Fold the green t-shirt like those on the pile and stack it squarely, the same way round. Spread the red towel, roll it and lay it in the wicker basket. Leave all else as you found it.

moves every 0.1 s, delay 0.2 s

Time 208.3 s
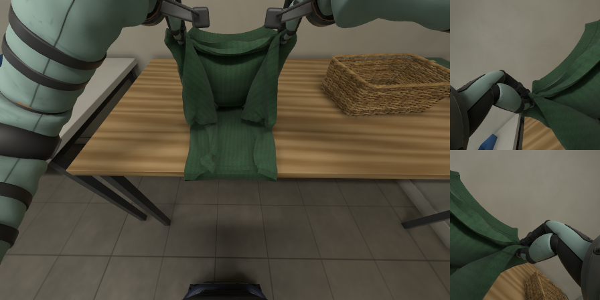C551 R531527343500584554500446584001t512530604i518543606m504546605e599513270 L478527343500585553500553415000t513470605i519458606m503457607e419546287 E500530

Re498490499 Le496494490
Re498488498 Le496492489
Re498488498 Le495491488
Re497487498 Le495489487
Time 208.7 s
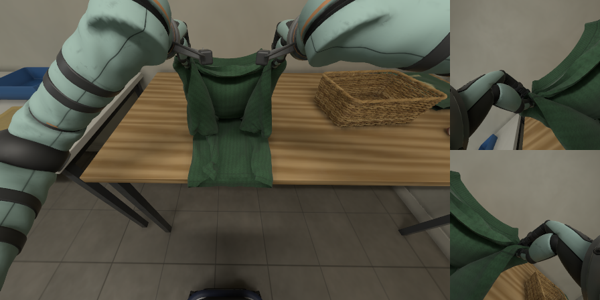C549 R531537349500584554500446584001t512530604i518543606m504546605e599518275 L478537349500585553500553415000t513470605i519458606m503457607e418553290 E500530

Re497487498 Le496488487
Re497487498 Le496488487
Re496487498 L499500498e497488488
R500499499e496488498 L499499499e498488489
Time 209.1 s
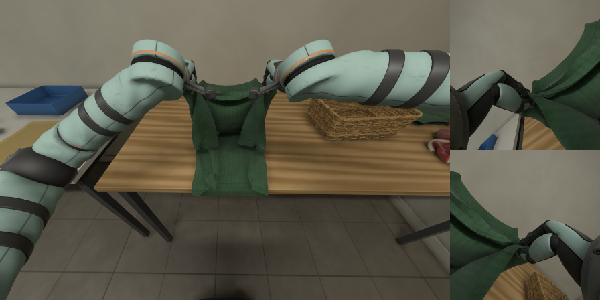C545 R530550357500584554500446584001t512530604i518543606m504546605e599524280 L478550356500585553500553415000t513470605i519458606m503457607e416561292 E500530

Re496489498 Le499487489
R500498498e497490498 L500498498e499488490
Re497492499 Le499490492
R500498499e497495500 Le500492494
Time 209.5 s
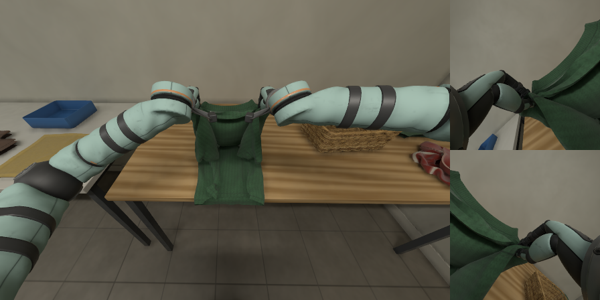C542 R531562363500584554500446584001t512530604i518543606m504546605e597530286 L478562363500585553500553415000t513470605i519458606m503457607e414567293 E500530

Re497496500 L500497499
R500497499
Re499499500 Le500498499
L499497499
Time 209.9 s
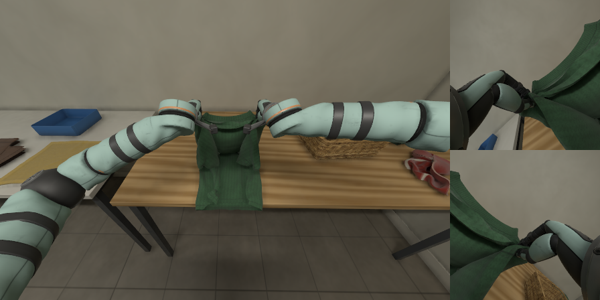C541 R530568367500585553500447585001t512530604i518543606m504546605e596532288 L478568366500585553500553415000t513470605i519458606m503457607e414569294 E500530

R500497498
hold
hold
hold
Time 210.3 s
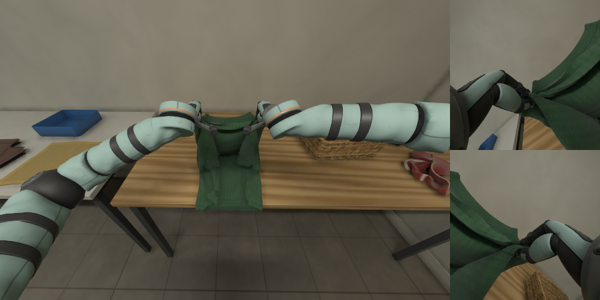C541 R531569367500585553500447585001t512530604i518543606m504546605e596533289 L478569367500585553500553415000t513470605i519458606m503457607e414569293 E500530

hold
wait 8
R500499496 L500499496
R500501493501500500500 L500501493501500500500
R500504489 L500504489502500500500
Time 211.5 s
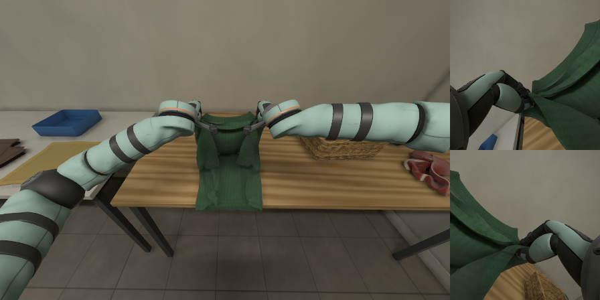C541 R531568367500584554500446584001t512530604i518543606m504546605e596533288 L478568367500585553500553415000t513470605i519458606m503457607e414569293 E500530

R500507486502500500500 L500507486502500500500
R500509483503500500500 L500509482502500500500
R500511481 L500511480503500500500
R500513480502500500500 L500513480503499500500
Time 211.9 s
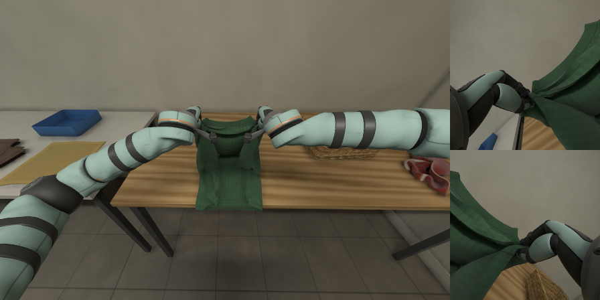C541 R531571362500583556500444583001t512531604i518543606m504546605e598534288 L478571362500583555500555417000t513470605i519457606m503457607e412572292 E500530

R500513481503500500500 L500514481502499500500i495527484
R500514482503500500500e501508501 L501514482502500500500
R500514482502500500500 L501514482503500500500
R500515482502500500500 L500514482503500500500e495511493
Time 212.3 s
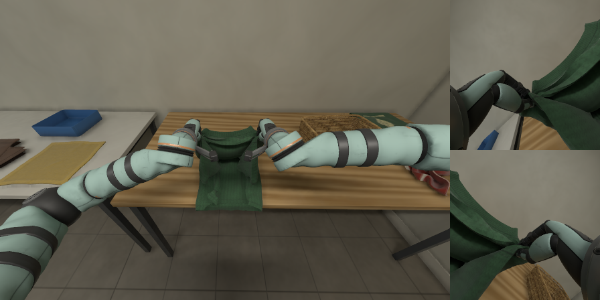C541 R531578354499581559500441581001t512531604i519543606m504546605e601538287 L478578354500581558501558419000t513470605i519457606m503457607e410578289 E500530

R500515483503500500500 L500515483503500500500e495510493
R500516484503500499500 L500516484e497512492
R500517485502500499500 L500517484502500500500e498513491
R500517485503500500500 L500517484503500501500e497513491
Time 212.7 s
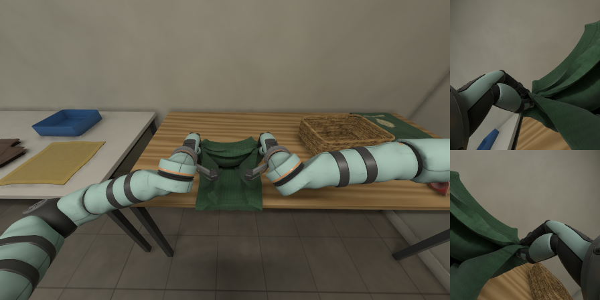C541 R531585347500578562500438578001t512531604i519543606m504546606e602542288 L478585347500578562501562422000t513470605i518457606m503457607e408584286 E500530

R500518485504500500500 L500517485504499500500e497513491
R500518485504500500500 L500518486504499500500
R500518486504500500500 L500518486505500500500
R500519487505500500500 L500519487505500500500
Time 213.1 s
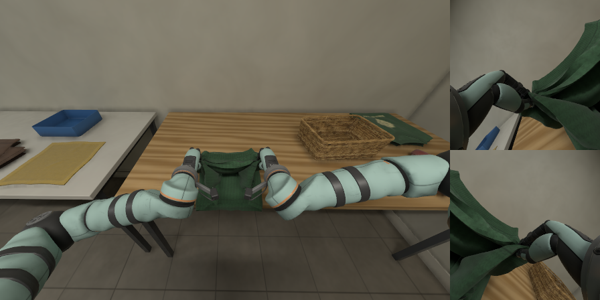C540 R531594341500575566500434575001t512531604i519543606m504546606e602550289 L478594341499575566501566425000t513470605i518457606m503457607e406590282 E500530

R500520487505500500500 L500519487505500500500
R500520487505500500500 L500519488505500500500
R499519488505500500500 L500519488505500500500e498507492
R500520489505500500500e499527495 L500520489504500500500e498507493
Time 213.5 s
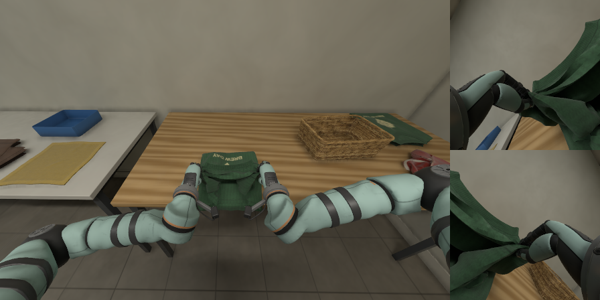C540 R531603336500570571500429570001t512531604i519543606m504546606e601560289 L478602335499570571501571430000t513470605i518457606m503457607e405597277 E500530

R500520489505500500500e500528493 L500521489504500500500e499509492
R500520490504500500500e500528492 L500521489505500500500e500510492
R500520490504500500500e500527491 L500520491505500500500
R500521490505500500500e499525491 L500520491504500500500
